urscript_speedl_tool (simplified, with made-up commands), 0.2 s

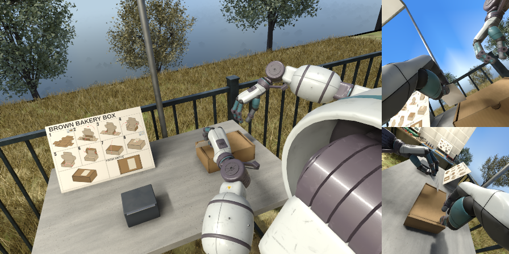R 197 553 1008, -17 98 -3, -97 -18 -17, 14, tips 22 41 153, 30 75 154, 6 76 154. L 27 552 849, -30 50 81, 17 86 -48, 0, tips 21 -50 152, 29 -64 155, 6 -67 154. Base. Camera 722, -5 49 87, 99 10 0

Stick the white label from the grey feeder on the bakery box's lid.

right: speedl(in_tool([0.000, 0.000, 0.000, 0.00, 0.00, 0.00]), a=5)
right: rq_move(225)
right: set_thumb([0.000, 0.000, 0.000])
right: set_index([0.000, 0.000, 0.000])
right: set_middle([0.000, 0.000, 0.000])
left: speedl(in_tool([0.207, -0.050, 0.084, 0.00, 0.00, 0.00]), a=5)
left: rq_move(255)
left: set_thumb([0.000, 0.000, 0.000])
left: set_index([0.000, 0.000, 0.000])
left: set_middle([0.000, 0.000, 0.000])
set_base([0.000, 0.000, 0.00])
